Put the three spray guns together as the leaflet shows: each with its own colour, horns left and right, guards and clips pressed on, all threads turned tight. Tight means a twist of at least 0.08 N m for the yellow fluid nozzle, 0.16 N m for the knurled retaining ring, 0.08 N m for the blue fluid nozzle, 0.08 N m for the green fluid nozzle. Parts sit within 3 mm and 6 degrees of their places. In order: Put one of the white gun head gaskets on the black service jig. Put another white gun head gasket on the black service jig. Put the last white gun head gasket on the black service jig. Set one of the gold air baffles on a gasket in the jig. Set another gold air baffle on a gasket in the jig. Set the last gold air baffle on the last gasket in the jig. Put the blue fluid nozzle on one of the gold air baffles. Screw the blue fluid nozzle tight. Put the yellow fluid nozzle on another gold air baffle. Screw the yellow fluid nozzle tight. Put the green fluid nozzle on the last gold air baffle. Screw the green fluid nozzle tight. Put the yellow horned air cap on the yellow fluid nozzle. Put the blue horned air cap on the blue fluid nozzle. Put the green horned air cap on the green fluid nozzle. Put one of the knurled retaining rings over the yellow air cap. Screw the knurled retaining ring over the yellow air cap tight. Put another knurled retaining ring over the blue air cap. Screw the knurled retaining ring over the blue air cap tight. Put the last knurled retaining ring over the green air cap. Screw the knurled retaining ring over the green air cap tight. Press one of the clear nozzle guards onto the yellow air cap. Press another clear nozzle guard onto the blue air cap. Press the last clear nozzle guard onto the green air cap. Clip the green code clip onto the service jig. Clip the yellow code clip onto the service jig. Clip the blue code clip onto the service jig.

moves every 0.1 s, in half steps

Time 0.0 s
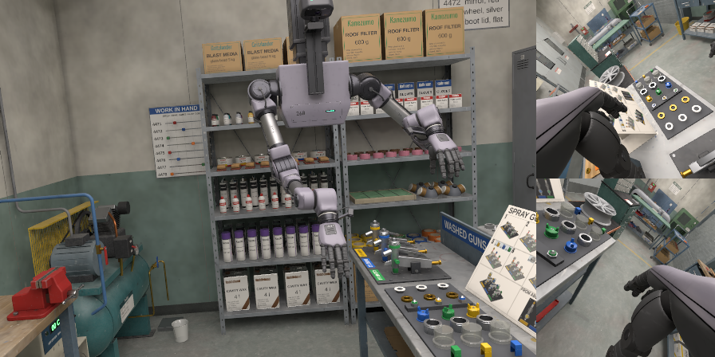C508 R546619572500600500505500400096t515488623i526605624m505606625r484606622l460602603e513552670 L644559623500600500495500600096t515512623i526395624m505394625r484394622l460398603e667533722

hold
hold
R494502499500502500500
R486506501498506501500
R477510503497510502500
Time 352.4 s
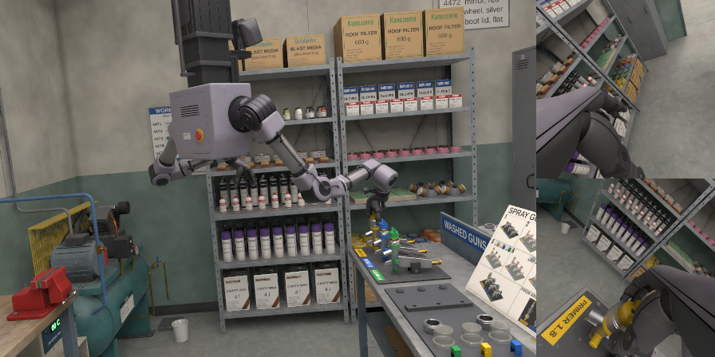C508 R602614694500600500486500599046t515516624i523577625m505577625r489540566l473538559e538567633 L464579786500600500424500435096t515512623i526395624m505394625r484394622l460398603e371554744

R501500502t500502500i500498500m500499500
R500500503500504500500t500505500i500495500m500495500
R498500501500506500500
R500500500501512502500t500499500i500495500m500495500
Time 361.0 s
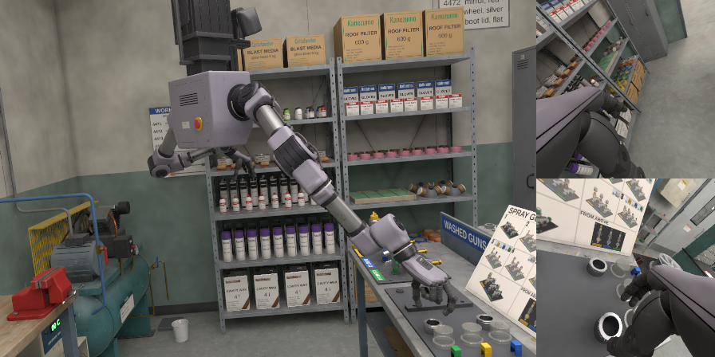C508 R597631519500600501578500437056t515511624i524582626m505582625r489540566l473538560e516530547 L464569786500600500424500435096t515512623i526395624m505394625r484394622l460398603e371544744

R500516500
hold
hold
R501500502
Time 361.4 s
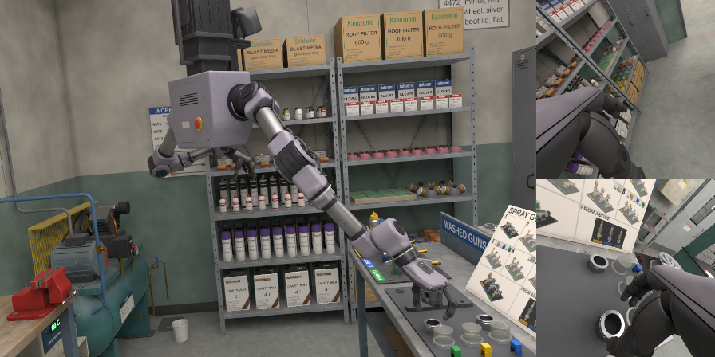C508 R597633519500600500578500437056t515511624i524582626m505582625r489540566l473538560e516533549 L464569786500600500424500435096t515512623i526395624m505394625r484394622l460398603e371544744

R501504502
R500516500
R500530500
R500536503499500498500
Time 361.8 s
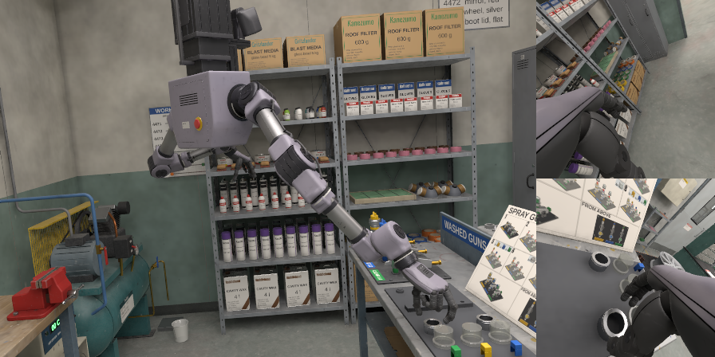C508 R597636519500600500578500437056t515511624i524582626m505582625r489540566l473538560e516537552 L464569786500600500424500435096t515512623i526395624m505394625r484394622l460398603e371544744

R500532503
R500526500
R500518500
R500510500
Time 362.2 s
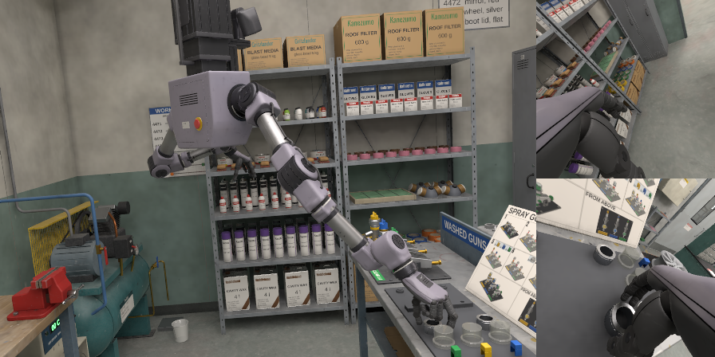C508 R597642519501600500578499437056t515511624i524582626m505582625r489540566l473538560e518544559 L464569786500600500424500435096t515512623i526395624m505394625r484394622l460398603e371544744

hold
hold
hold
Rt500504500i500497500m500496500
Rt500505500i500495500m500495500
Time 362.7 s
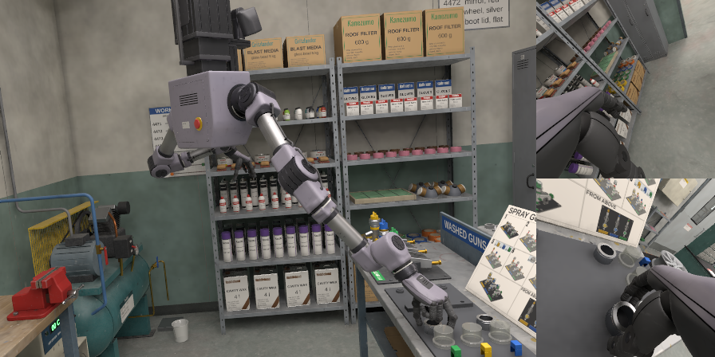C508 R597643519500600500578499437053t515513624i524581626m505580625r489540566l473538560e518545559 L464569786500600500424500435096t515512623i526395624m505394625r484394622l460398603e371544744

Rt500505500m500495500
Rt500504500i500495500m500495500
Rt500504500i499495500m500495500
Rt500504500i499495500m500495500
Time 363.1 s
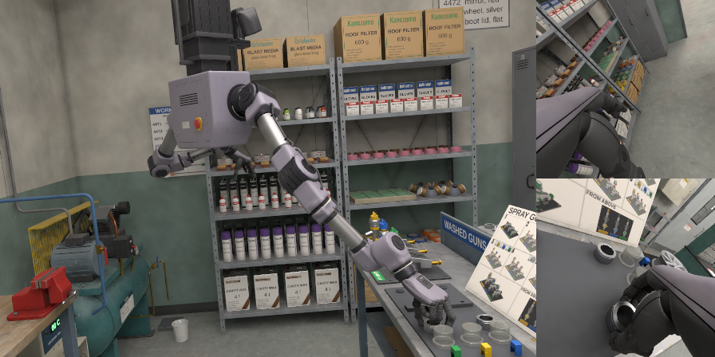C508 R597643519500600500578499437042t515517624i523575626m505574625r489540566l473538560e518545559 L464569786500600500424500435096t515512623i526395624m505394625r484394622l460398603e371544744

Rt500504500i499494500m500495500
Rt500505499i500497499m500498499
Rt501517497i499493498m500494498r500500497l500500498
Rt502528493i499488497m500489496
R500498500t503529492i499486497m500487496r500500497l500500497
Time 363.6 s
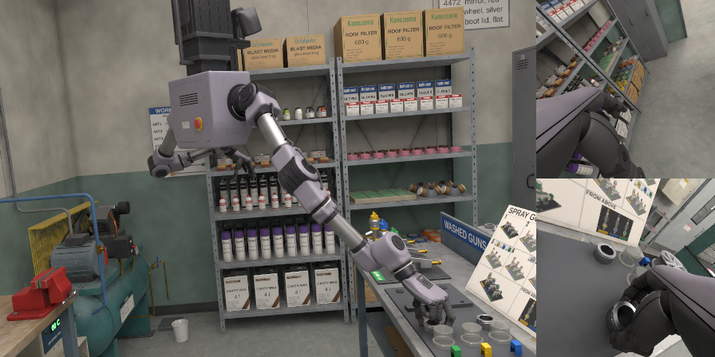C508 R597643519500600500578499437039t515519624i523573625m505573625r489540564l473538558e518545559 L464569786500600500424500435096t515512623i526395624m505394625r484394622l460398603e371544744

R500492500501500502500t503529492i499484496m500485495r500500497
R502480499l500500498
R502468499t503528492r500500497l500500498
R503456513500496500500r500500497l500500498
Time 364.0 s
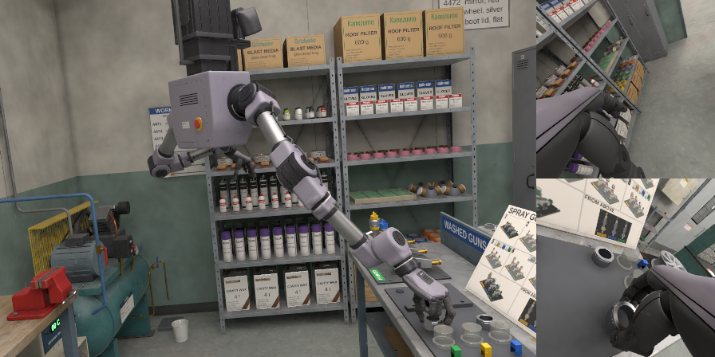C508 R597639519500600500578500437038t515520624i523573625m505572625r489540561l473538556e517540555 L464569786500600500424500435096t515512623i526395624m505394625r484394622l460398603e371544744

R502446539500486500500
R503446566502480499500i499485497r500501497l500501498
R505452590503476500500
R505462603501472502500
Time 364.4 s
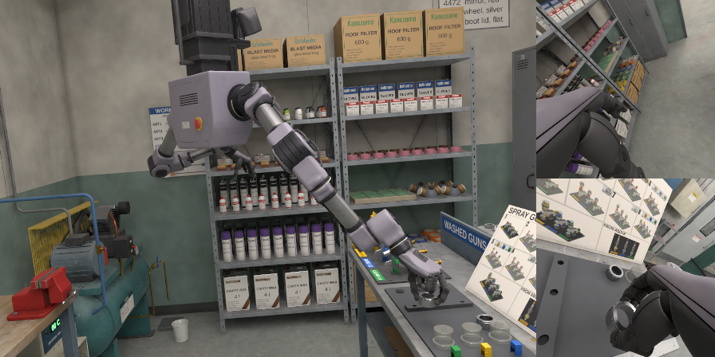C508 R598628532500600500585500448038t515520624i523573625m505572625r488541557l473538553e516524543 L464569786500600500424500435096t515512623i526395624m505394625r484394622l460398603e371544744

R506466607501468502500r500501499l500501498
R507470609501466502500
R508472608503464500500 L500500500
R508474611502462499500
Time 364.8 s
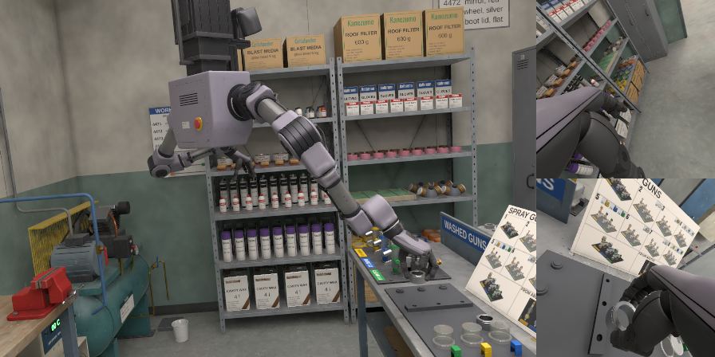C508 R599621556500600500596500471038t515520624i523573625m505572625r488542556l472539551e521515541 L464569786500600500424500435096t515512623i526395624m505394625r484394622l460398603e371544744

R510476609500464500500
R508474611501464502500
R510472609501464502500
R508468603500462500500
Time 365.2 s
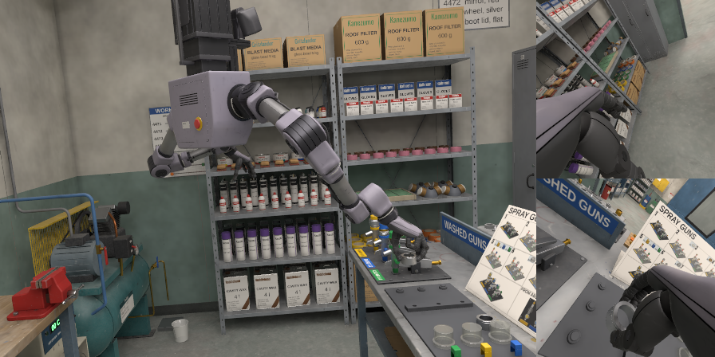C508 R601615580499600500600501497038t515520624i523573625m505572625r488542556l472539551e524516543 L464569786500600500424500435096t515512623i526395624m505394625r484394622l460398603e371544744

R505460603502462499500
R504454599502462499500
R504452599501462502500
R504450599501462502500
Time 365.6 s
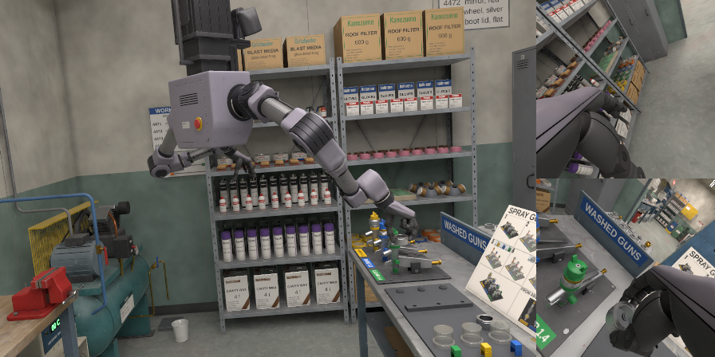C508 R601605602500600500596500527038t515520624i523573625m505572625r488542556l472539551e529514544 L464569786500600500424500435096t515512623i526395624m505394625r484394622l460398603e371544744

R502448600500462500500
R503458597500464500500
R503476597500464500500
R502488600500464500500
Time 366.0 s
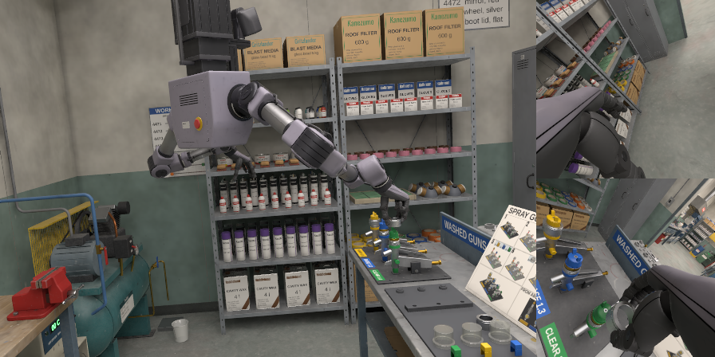C508 R602597623499600500585501552038t515520624i523573625m505572625r488542556l472539551e528528551 L464569786500600500424500435096t515512623i526395624m505394625r484394622l460398603e371544744

R503492607500462500500
R504492612500460500500
R503494614500460500500
R504498606502460499500
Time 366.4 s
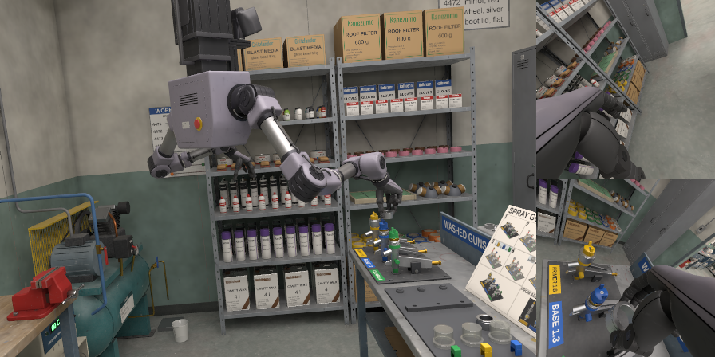C508 R602595648499600500567501574038t515520624i523573625m505572625r488542556l472539551e526554576 L464569786500600500424500435096t515512623i526395624m505394625r484394622l460398603e371544744

R504510583500462497500
R503520556499468498500
R501526527500482500500
R501524507
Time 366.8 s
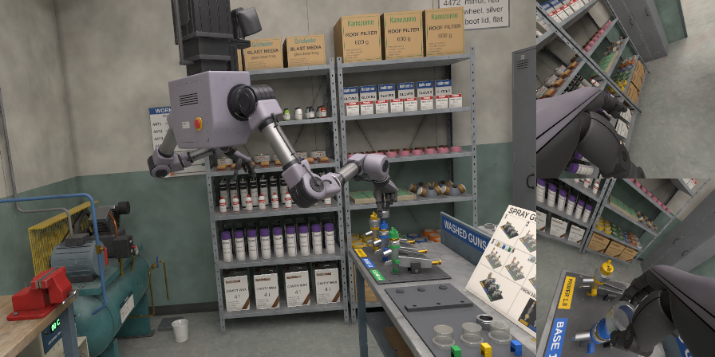C508 R602599661499600500548500587038t515520624i523573625m505572625r488542556l472539551e527561593 L464569786500600500424500435096t515512623i526395624m505394625r484394622l460398603e371544744

R500514497
hold
hold
hold
hold
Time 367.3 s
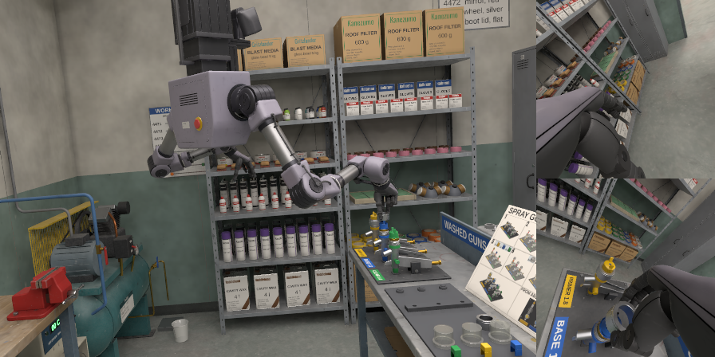C508 R602601661500600500549500587038t515520624i523573625m505572625r488542556l472539551e527561593 L464569786500600500424500435096t515512623i526395624m505394625r484394622l460398603e371544744

R499504498499500498500
R499510498
R499512498
R502512499
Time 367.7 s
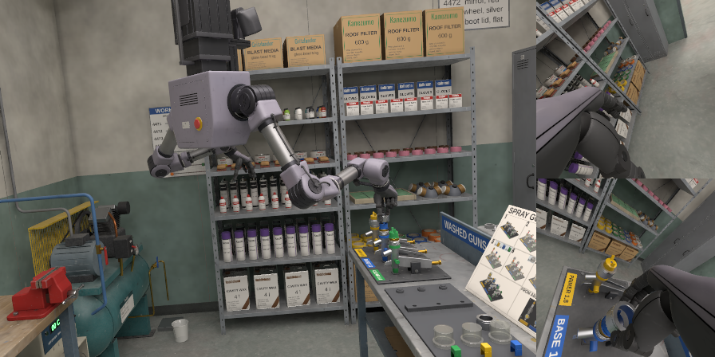C508 R602603661500600500549500587038t515520624i523573625m505572625r488542556l472539551e526561593 L464569786500600500424500435096t515512623i526395624m505394625r484394622l460398603e371543744

R500512500
R500510500
R500510500
R500510500
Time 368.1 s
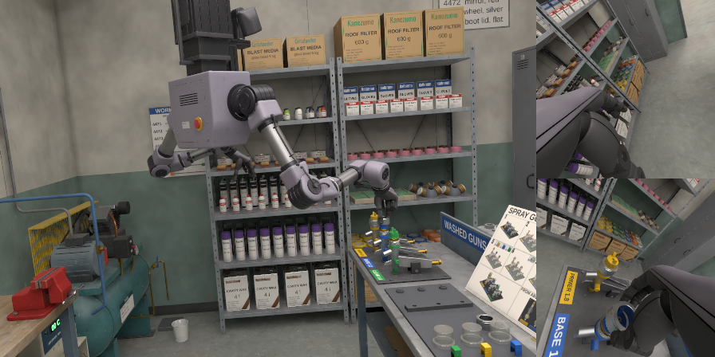C508 R602605661500600500548500587038t515520624i523573625m505572625r488542556l472539551e525562594 L464569786500600500424500435096t515512623i526395624m505394625r484394622l460398603e371543744

R500512500
R500512500
R500510500
R500510500
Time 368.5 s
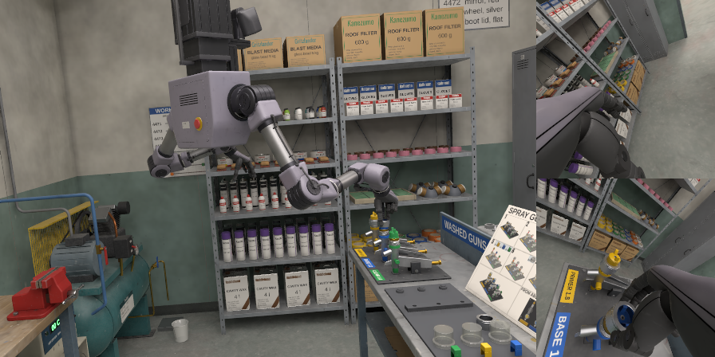C508 R602607661500600500549500587038t515520624i523573625m505572625r488542556l472539551e525562595 L464569786500600500424500435096t515512623i526395624m505394625r484394622l460398603e371544744

R500512500
R500512500
R500510500
R500510500
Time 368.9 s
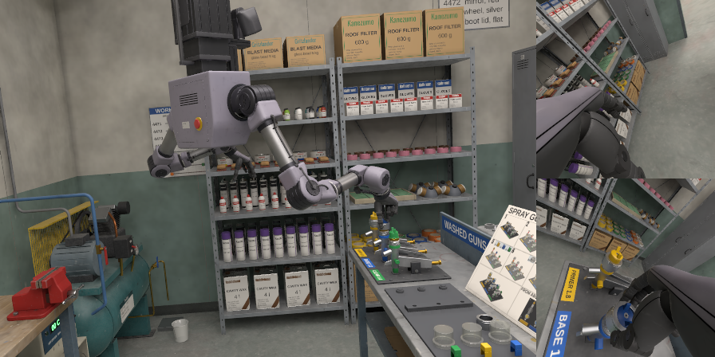C508 R602610661500600500548500587038t515520624i523573625m505572625r488542556l472539551e524563595 L464569786500600500424500435096t515512623i526395624m505394625r484394622l460398603e371544744

R500512500
R500512500
R500510500
R500510500
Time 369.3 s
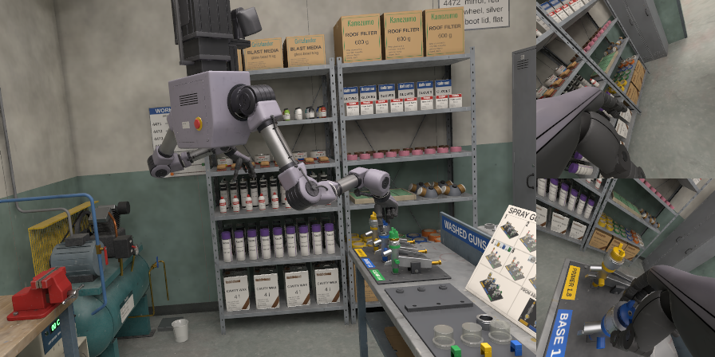C508 R602612661500600500548500587038t515520624i523573625m505573625r488542556l472539551e523563596 L464569786500600500424500435096t515512623i526395624m505394625r484394622l460398603e371544744

R500510500
R500510500
R500500500
hold
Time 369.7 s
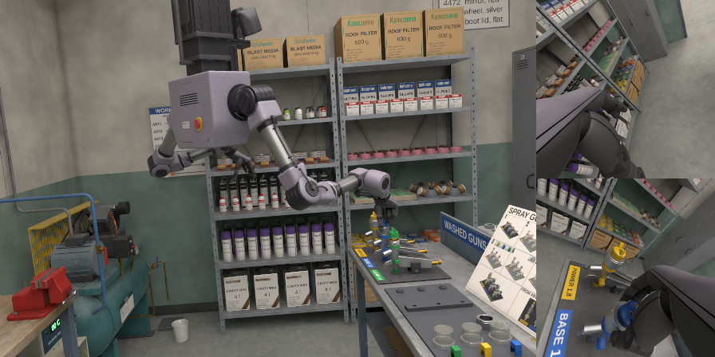C508 R602613661500600500548500587038t515520624i523572625m505572625r488542556l472539551e523563597 L464569786500600500424500435096t515512623i526395624m505394625r484394622l460398603e371544744

Rt504529492m500486496r500501499l500501499
hold
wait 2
R499500498500502500500
R500502500500516500500t503526493i499486497m500488496
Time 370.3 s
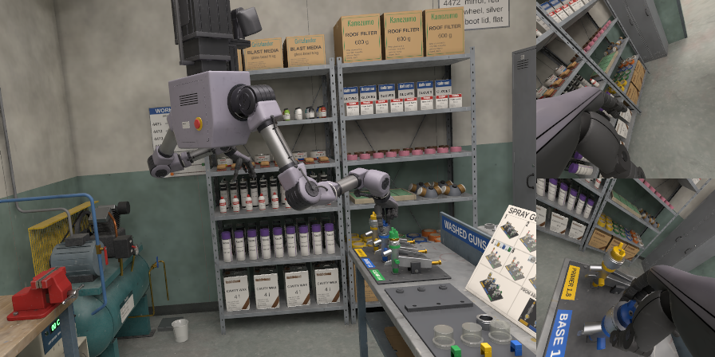C508 R603613661500600500550500587038t515520624i523573625m505572625r488543555l472540550e523563597 L464569786500600500424500435096t515512623i526395624m505394625r484394622l460398603e371544744

R500502500500534500500t503523494i499487497m500489496
R500502500498564501500t502522495i499488497m500490497
R500502500498590501500t502521495i499489497
R500502500500604500500t501520496i499489498m500491498
